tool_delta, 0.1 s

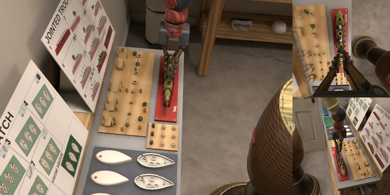R 100 737 765, 0 100 -2, 99 0 -10, 8. Base. Camera 852, 2 76 65, 100 -2 0

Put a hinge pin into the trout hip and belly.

R500500501500500500492 B500500500
